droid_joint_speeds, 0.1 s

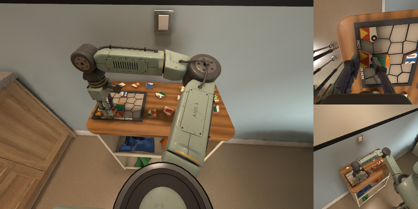R joints 21 104 -79 114 108 -94 7, 561 270 915, -1 0 -100, 100 -2 -1, 35. Torso joints 614. Base. Camera 234 9 1342, 66 8 -75, 12 -99 0

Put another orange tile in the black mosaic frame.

[-0.23, -0.06, -0.09, -0.17, -0.11, 0.00, -0.17, 0.74, 0.000, 0.000, 0.000, 0.00]
